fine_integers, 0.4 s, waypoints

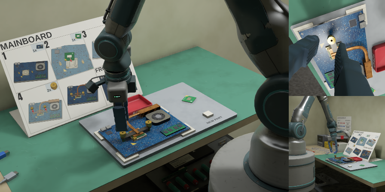R 400 276 98, 15 -5 -99, 95 -27 16, 33. Camera -555 439 710, 85 -20 -49, -26 -96 -5
40019,27598,9826,23972,18200,1401,3252

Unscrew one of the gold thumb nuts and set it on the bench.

39826,28260,9795,24292,17804,1463,2952
